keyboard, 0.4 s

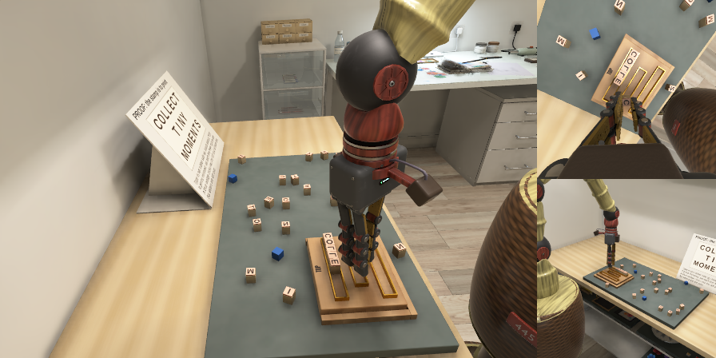R 125 369 368, 6 100 4, 81 -7 58, 15. Camera 472, -2 53 85, 100 5 0

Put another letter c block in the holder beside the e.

> a30 f1 s8 i2 e27 l5 x15
